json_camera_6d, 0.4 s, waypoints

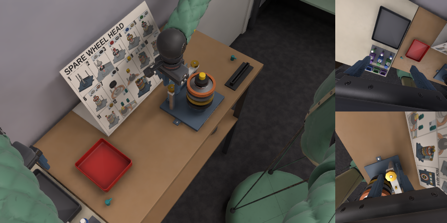R 14 -88 1115, 2 53 85, -72 -58 38, 42. L -324 174 744, 1 54 84, 47 -75 47, 110. Camera 1903, -1 -54 -84
{"right": {"position": [0.014, -0.088, 1.115], "rotation": [-0.692, 0.616, -0.377, -0.722, -0.578, 0.380], "gripper": 0.042}, "left": {"position": [-0.324, 0.174, 0.744], "rotation": [-0.881, -0.393, 0.263, 0.472, -0.748, 0.466], "gripper": 0.110}}

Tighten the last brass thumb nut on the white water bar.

{"right": {"position": [0.014, -0.087, 1.115], "rotation": [0.107, 0.839, -0.534, -0.994, 0.097, -0.048], "gripper": 0.042}, "left": {"position": [-0.324, 0.174, 0.744], "rotation": [-0.881, -0.393, 0.262, 0.473, -0.747, 0.467], "gripper": 0.110}}
